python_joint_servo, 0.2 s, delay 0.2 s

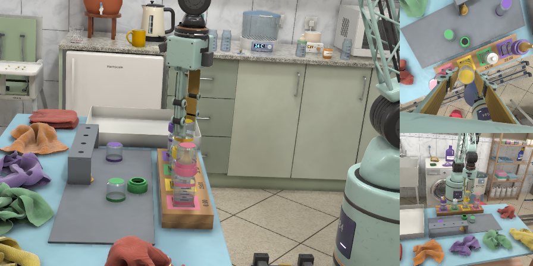R joints 2 18 120 0 42 27, 621 -24 223, 0 0 -100, -49 -87 0, 53. Torso joints 29. Base. Camera 732 1453 683, -10 -95 -31, -99 8 8
arm.servo_j([0.040, 0.317, 2.093, 0.001, 0.734, 0.468])
arm.gripper.move(0.053)
torso.move(0.029)
base.move(0.000, 0.000, 0.000)

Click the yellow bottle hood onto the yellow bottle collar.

arm.servo_j([0.040, 0.348, 2.121, 0.001, 0.672, 0.469])
arm.gripper.move(0.050)
